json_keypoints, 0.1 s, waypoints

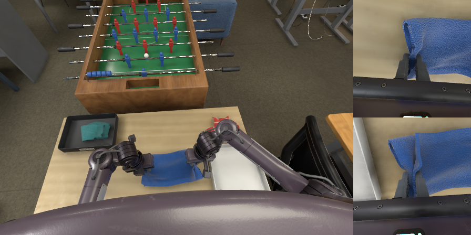R 340 -100 69, -1 16 -99, -6 99 16, 12. L 327 110 71, 1 -16 -99, 6 -99 16, 12. Base. Camera 122 -6 814, 52 -4 -85, -7 -100 0
{"right": {"points": [341.1, -118.8, 187.9, 340.6, -115.3, 66.9, 338.6, -84.2, 72.0]}, "left": {"points": [326.4, 129.2, 189.7, 328.2, 94.7, 73.7, 326.2, 126.2, 68.7]}, "base": [0.0, 0.0, 0.000]}

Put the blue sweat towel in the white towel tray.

{"right": {"points": [341.3, -118.9, 189.1, 340.1, -113.0, 68.5, 338.5, -86.3, 72.9]}, "left": {"points": [325.6, 128.9, 190.3, 327.1, 96.9, 73.9, 325.7, 123.5, 69.7]}, "base": [0.0, 0.6, 0.000]}
